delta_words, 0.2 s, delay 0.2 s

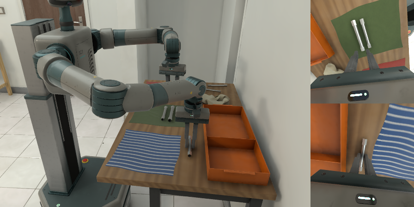R 142 608 825, 0 100 0, -99 0 14, 16. L 88 533 1160, 3 100 0, -94 3 34, 32. Base. Camera 625, 0 45 89, 100 1 0

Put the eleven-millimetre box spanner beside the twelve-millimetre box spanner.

R left 7 up 47 away 24 close 16 L right 58 up 15 away 69 tipaway 1 cw 14 tipright 3 B500500500
